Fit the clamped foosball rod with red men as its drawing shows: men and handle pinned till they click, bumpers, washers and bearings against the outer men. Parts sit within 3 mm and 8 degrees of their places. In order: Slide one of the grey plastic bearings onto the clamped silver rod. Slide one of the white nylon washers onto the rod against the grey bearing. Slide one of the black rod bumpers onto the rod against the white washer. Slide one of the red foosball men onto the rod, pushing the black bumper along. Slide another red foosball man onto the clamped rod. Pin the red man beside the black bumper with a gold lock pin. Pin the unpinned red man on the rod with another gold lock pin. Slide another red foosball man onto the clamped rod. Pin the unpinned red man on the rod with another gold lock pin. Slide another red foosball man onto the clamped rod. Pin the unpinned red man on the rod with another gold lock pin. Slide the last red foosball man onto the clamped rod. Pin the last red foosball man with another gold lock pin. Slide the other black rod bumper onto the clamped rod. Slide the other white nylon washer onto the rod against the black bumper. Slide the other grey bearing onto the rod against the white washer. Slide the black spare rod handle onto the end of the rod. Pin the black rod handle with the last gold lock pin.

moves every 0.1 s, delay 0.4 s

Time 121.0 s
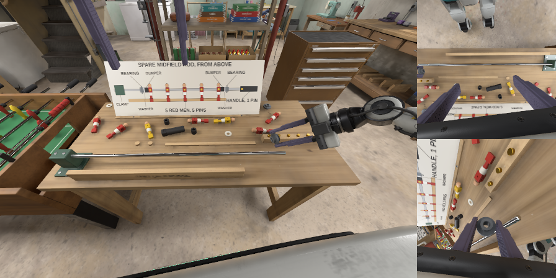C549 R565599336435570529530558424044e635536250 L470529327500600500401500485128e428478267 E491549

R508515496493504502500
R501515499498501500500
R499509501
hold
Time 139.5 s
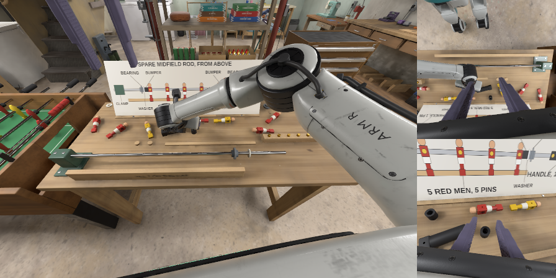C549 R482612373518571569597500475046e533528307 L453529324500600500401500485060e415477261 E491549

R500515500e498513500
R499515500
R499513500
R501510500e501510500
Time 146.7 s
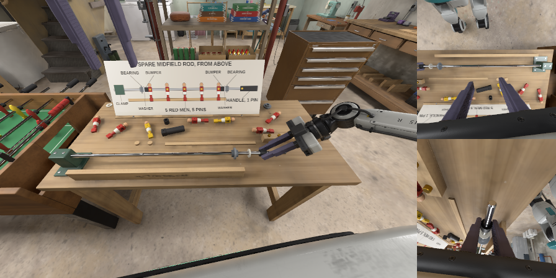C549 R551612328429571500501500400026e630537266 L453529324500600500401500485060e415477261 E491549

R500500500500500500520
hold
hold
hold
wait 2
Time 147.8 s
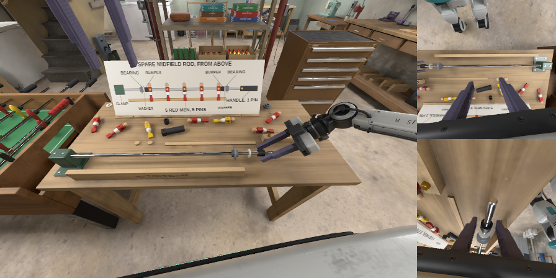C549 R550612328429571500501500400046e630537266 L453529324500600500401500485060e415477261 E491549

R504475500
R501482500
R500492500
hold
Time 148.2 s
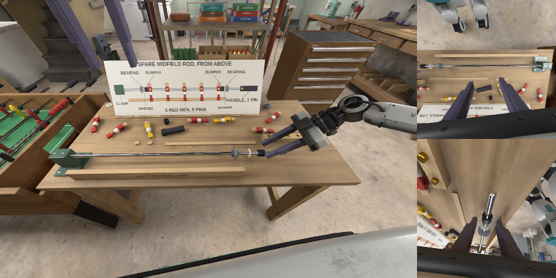C549 R553604328429571500501500400046e631536263 L453529324500600500401500485060e415477261 E491549

R500500500
hold
B500500498
B500500490
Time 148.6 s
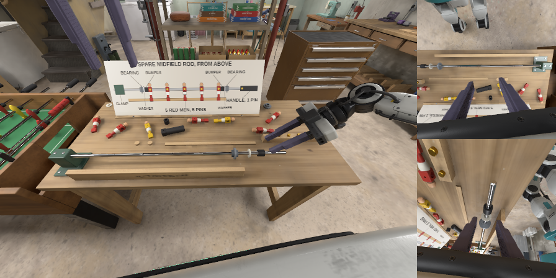C549 R554598328429571500501500400046e632535261 L453529324500600500401500485060e415477261 E491549

B500500479
L501500500 B500500468
R501500500 B500500458
R501500500 L501500500 B500500449
L501500500 B500500442
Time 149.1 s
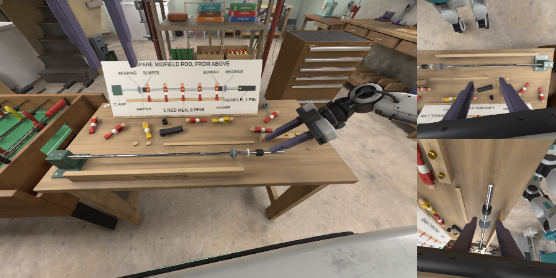C549 R554598328429571500501500400046e632535262 L453529324500600500401500485060e415477260 E491549

R501500499 B500500435
B500500430
L501500500 B500500426
R500500500 B500500424
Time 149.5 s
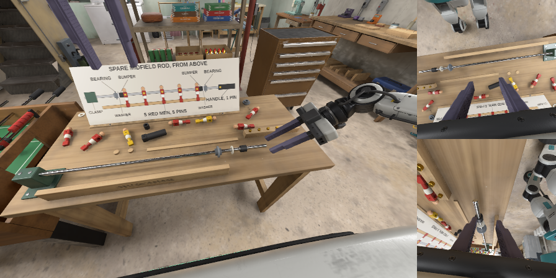C549 R554598328429571500501500400046e631535264 L453529324500600500401500485060e415477259 E491549

B500500423
B500500424
B500500426
B500500431
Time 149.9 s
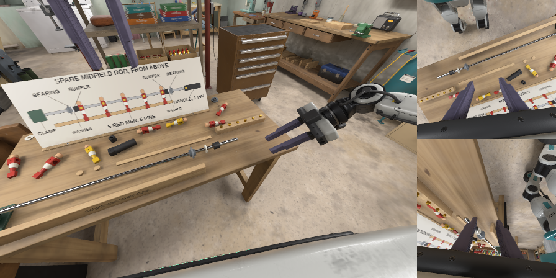C549 R554598328429571500501500400046e632535261 L453529325500600500401500485060e416477261 E491549

B500500436
B500500443
L499500500 B500500451
B500500460
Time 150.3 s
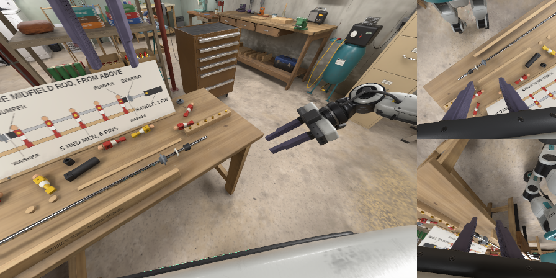C549 R554598328429570500501500400046e632535261 L453529325500600500401500485060e416477261 E491549

R499500500 B500500470
L499500500 B500500481
R499500501 B500500492
R498500501 L499500500 B507500506
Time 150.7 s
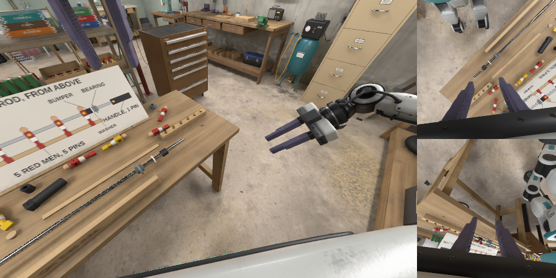C549 R554598328429570500501500400046e631535263 L453529325500600500401500485060e415477260 E491549

R499500500 L499500500 B521500525
R499501502 L498501502 B537501542
R498502504 B546502552
R498501502 L498502502 B546503552
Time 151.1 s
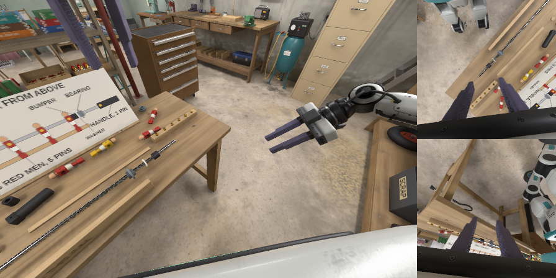C549 R554598328429570500501500400046e632535261 L453529325500600500401500485060e416477261 E491549

B539502544
B525501529
hold
R502499498 L503498498
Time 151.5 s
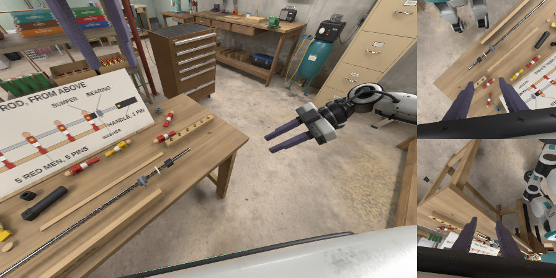C549 R554598328429570500501500400046e633535256 L452529324500600500401500485060e417477260 E491549

L502498497
hold
hold
R500500500
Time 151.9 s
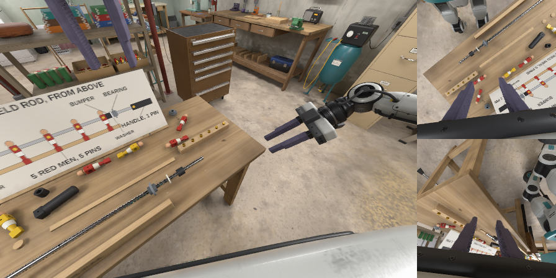C550 R554598328429571499501500400046e632535261 L453529324500600500401500485060e415477260 E491549

hold
hold
hold
L492503498500496500482
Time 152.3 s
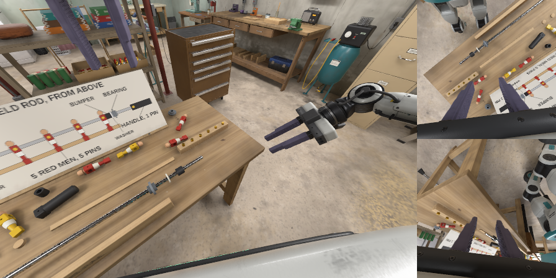C549 R554598328429571500501500400046e632535261 L453529324500600500401500485060e415477261 E491549

L482507495500490500500
L466514491501482501500
L454519487501475501500
L447521485502472501500e459511476
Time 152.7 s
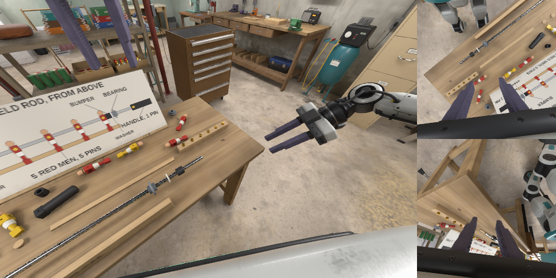C549 R554598328429571500501500400046e632535261 L452529324500600500401500484060e415477261 E491549

L445523485502470501500e456519478
L444523485501469501500e456526480
L444523485501470501500e462526478
L444523485502470501500e465528476
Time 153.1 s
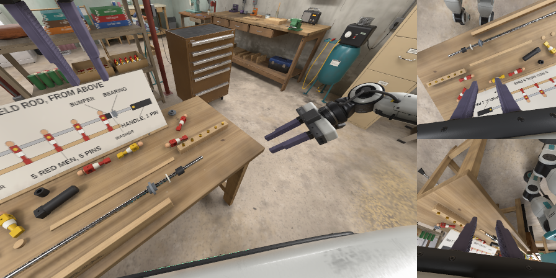C549 R554598328429570500501500400046e632535261 L436536320499600502411500455042e404478254 E491549

L445523484502469501500e468530475
L446523482502469500500e470533474
L447524480503469500500e473535472
L448525476503468501500e476538470
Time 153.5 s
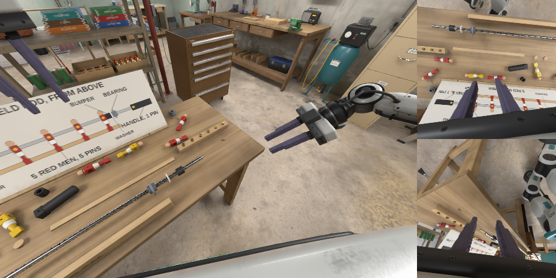C549 R554598328429570500501500400046e632535261 L411546313497600504441501419042e385488244 E491549

L450525474503467501500
L451525473503466500500
L451525472503466500500
L451525471504467500500
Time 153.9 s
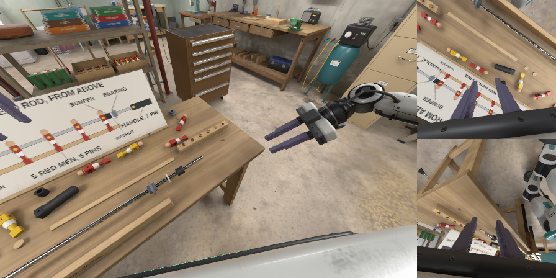C549 R554598328429570500501500400046e632535261 L387557305495600506486505401042e371504232 E491549

L451525472504467500500
L451525472504467499500
L451525472504466499500
L451525470504466499500
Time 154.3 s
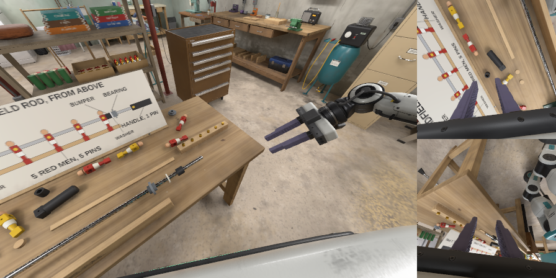C549 R554598328429570500501500400046e632535261 L364568293492599508537510408042e364521218 E491549

L451525470505467499500
L453526468505467499500
L456525466505466499500
L458525463506465499500
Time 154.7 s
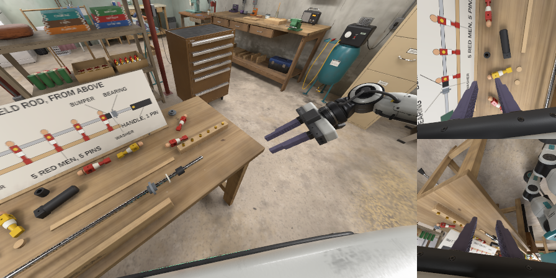C549 R554598328429570500501500400046e632535261 L345578282490599510574514434042e363538206 E491549

L460525461506466499500
L461526459506466498500
L462526459506466498500e508517490
L463525460507466498500e507516493
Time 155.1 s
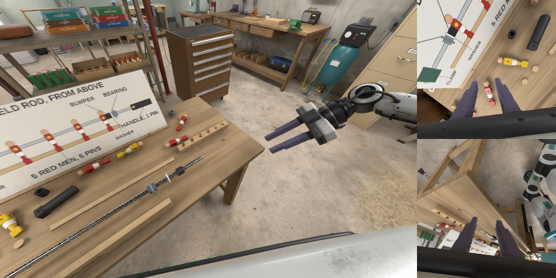C549 R554598328429570500501500400046e632535261 L322591266488599512598514488042e366549197 E491549

L464524462507468498500e505510496
L469520467505473499500e502505499
L476515475504478499500e501503501
L483510484503485500500
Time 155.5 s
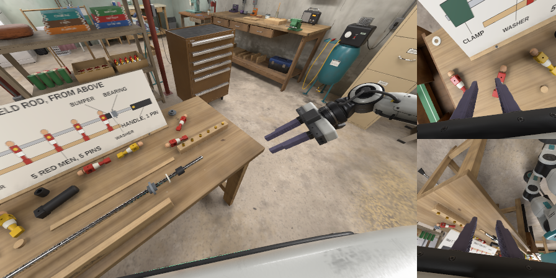C549 R554598328429570500501500400046e632535261 L305603247485598514591508541042e370556191 E491549

L489505490502492501500
L495502495501496501500
L498500499
L499499501
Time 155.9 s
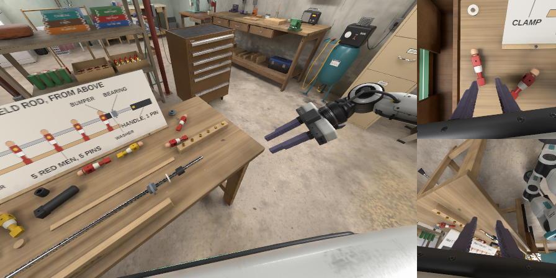C549 R554598328429571500501500400046e632535261 L293612234483597516569500573042e371560190 E491549

hold
hold
L499503501500501500500
L498506501499502500500
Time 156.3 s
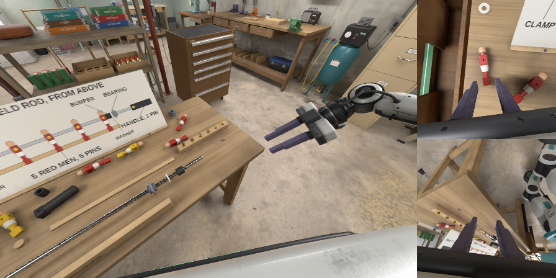C549 R554598328429571500501500400046e632535261 L291613232482597516564500576042e371560190 E491549

L498510501
L499513500
L500515500
L500515500
L500513500
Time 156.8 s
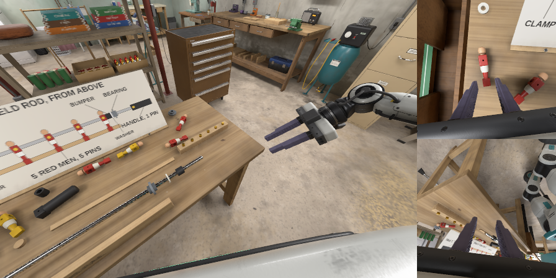C549 R554598328429571500501500400046e632535261 L291614232482597516566500575042e371559191 E491549

L500509500e501505502
L500505500e501505502
L500503500
hold
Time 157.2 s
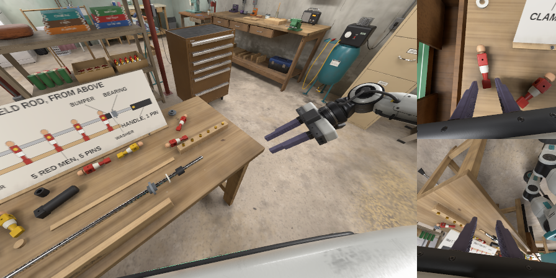C549 R554598328429571500501500400046e632535261 L291620232482597515566501575042e371560191 E491549

hold
L500500500500501500460
L500500500500501500460
L500500500500500500460
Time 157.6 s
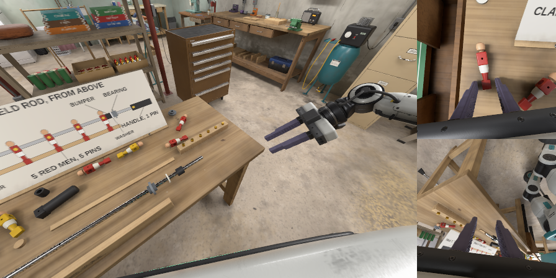C549 R554598328429571500501500400046e632535261 L291623232482597515566500575042e372562191 E491549

hold
hold
L500500500500500500477
hold
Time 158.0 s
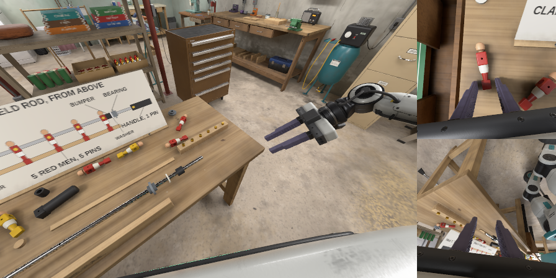C549 R554598328429571500501500400046e632535261 L291624232482597516567501575042e372562191 E491549

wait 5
L500495500
L500489500
L500480501
L500475500
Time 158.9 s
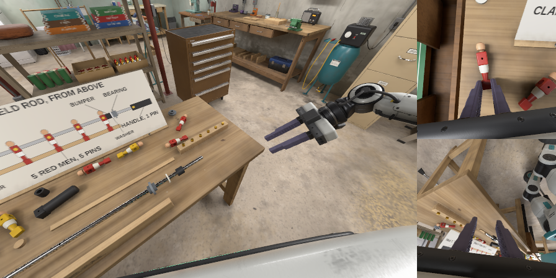C549 R554598328429571500501500400046e632535261 L291624232482597516566501575021e372562191 E491549

L500477500
L500483500e498497502
L500490500
hold
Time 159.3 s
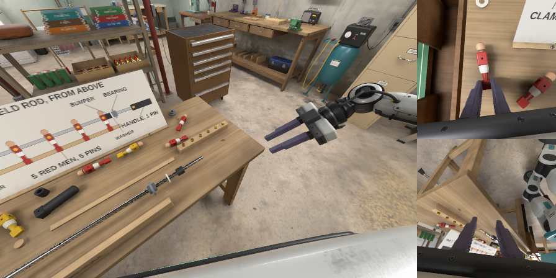C549 R554598328429571500501500400046e632535261 L291619232482597516566500575021e371560191 E491549

hold
hold
B495500500
B483500500
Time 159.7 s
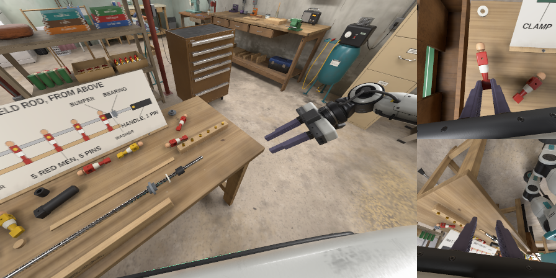C549 R554598328429571500501500400046e632535261 L291611232482597516566500575021e370558191 E491549

B468500500
B456500501
L500500498501500500500 B452500501
B456500501
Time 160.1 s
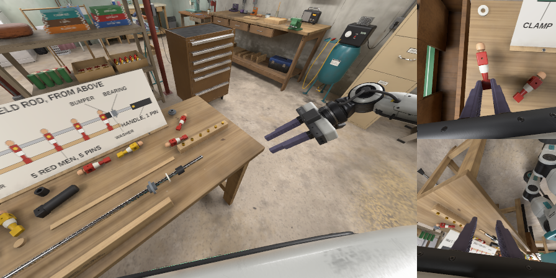C549 R554598328429571499501500400046e632535261 L291611232482597515566501575021e370558190 E491549

B467500500
B484500500
hold
hold
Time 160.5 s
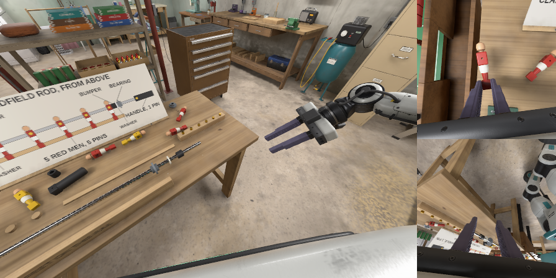C549 R554598328429570500501500400046e632535264 L291611232482597516566500575021e370558194 E491549

hold
L500499499
hold
hold
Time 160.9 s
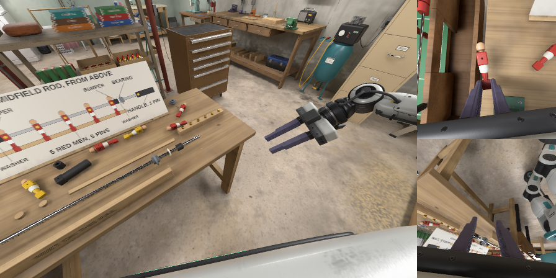C549 R554598328429571500501500400046e632535261 L291611232482597516566500575021e370558191 E491549

hold
E512498
E538492
E571486
E596481
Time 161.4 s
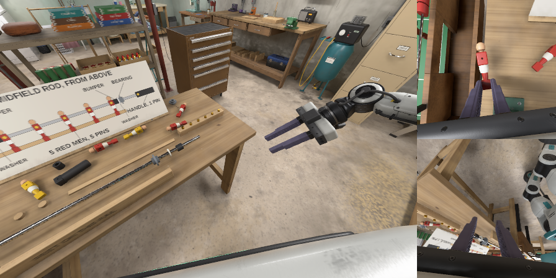C549 R554598328429571500501500400046e632535261 L291611232482597516566500575021e370558191 E491549

E605479
E594482
E565487
hold
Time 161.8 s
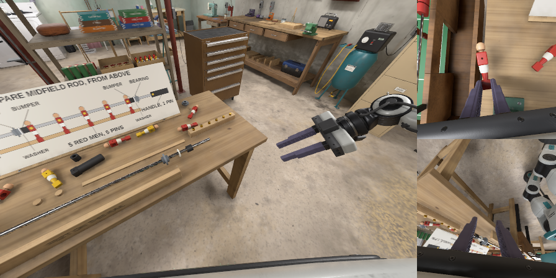C548 R567599319430571509487500401046e635536243 L293611260484597518576500565021e366559209 E499547

hold
hold
hold
hold
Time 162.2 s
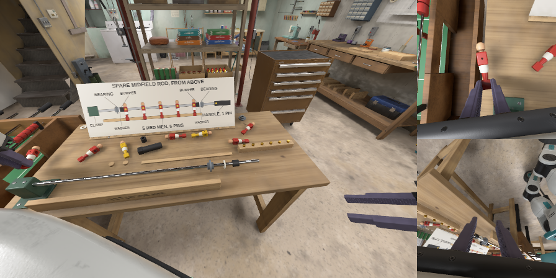C543 R597600284439571537448500414046e629537186 L322613339493597523596500529021e369560263 E522543

hold
L504490499
L511482499
L530484497499501500500
L550490494e502516485
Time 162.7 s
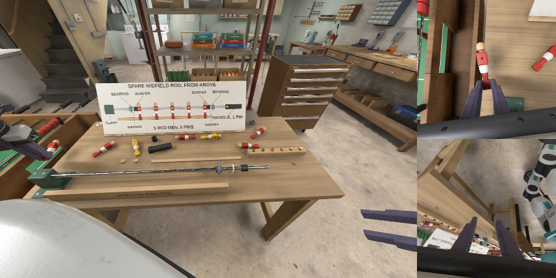C543 R600601279441571540444500417046e627538180 L328613348494597523597500525021e371561269 E525542

L559492493498501499500e503516485
L562493493498502499500e499504487
L562493493498502499500e495492488
L562493492498502498500e494485491
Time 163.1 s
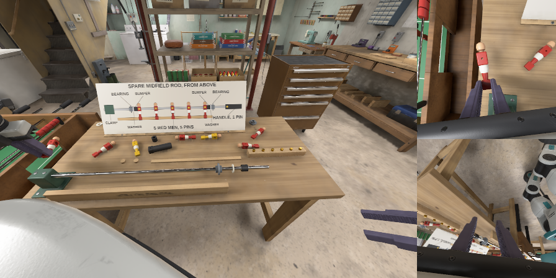C543 R600600279441571540444500417046e627538180 L335608347494597523597501524021e370561266 E525542

L563493492497502498500e495485498
L563494493e495482504
L563494493498502499500
L563494492498502498500
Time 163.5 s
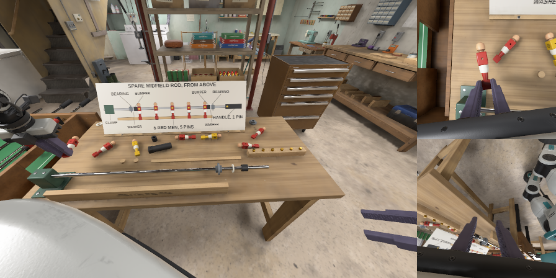C543 R600600279441571539444500417046e627538180 L361604344493597521597503522021e370564259 E525542

L563495493498502498500
L563496493498502499500e503484530
L563498493497502499500e505481535
L562498493
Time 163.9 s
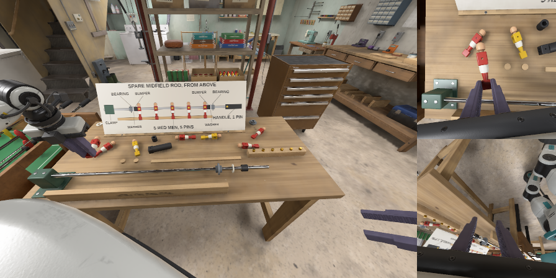C543 R600601279441571539444500417046e627538180 L388601340493598519598503520021e368557260 E525542

L562498493498501499500
L563498493498502499500
L563498493498502498500
L563498493498502498500
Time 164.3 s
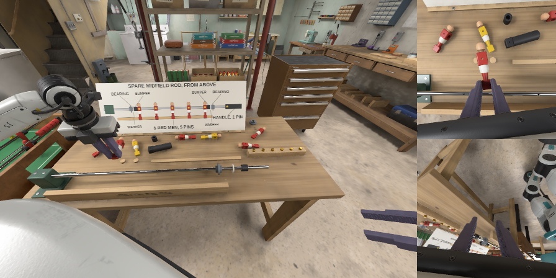C543 R600600279441571539444500417046e627538180 L416599337494599516599503517021e369549273 E525542

L563498493e544462546
L564498493498501499500
L563497494498501499500
L563498494498502498500
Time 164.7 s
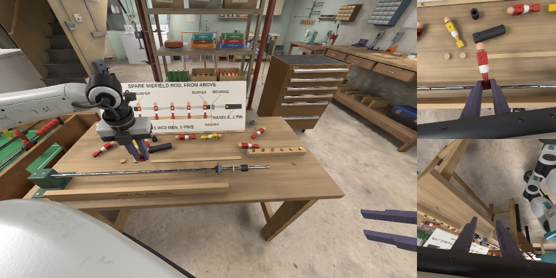C543 R600601279441571539444500417046e627538180 L443599333495599513599503515021e378534293 E525542

L563498493
L564498493499501499500e561487522
L564500493498502499500e563489516
L564501494
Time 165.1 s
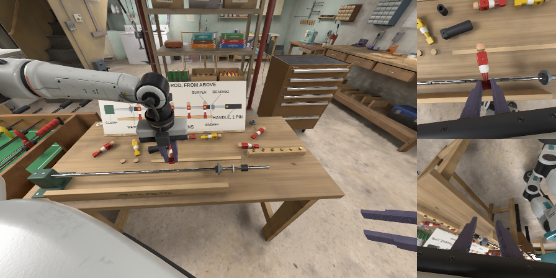C543 R600601279441571539444500417046e627538180 L470598330495599511599504513021e400519312 E525542

L563501494499501498500
L563502493499502498500
L563503493499502499500
L563503494499501499500
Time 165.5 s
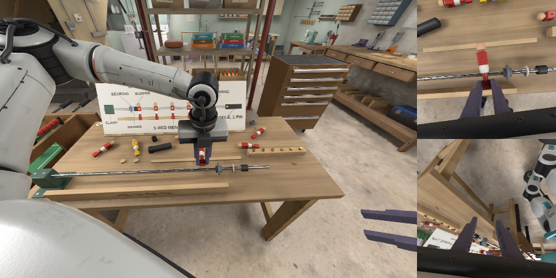C543 R600600279441571539444500417046e627538180 L498597326496600508599503510021e427513322 E525542

L563503494499501498500
L563503494499502498500
L562503494499502498500
L559505494
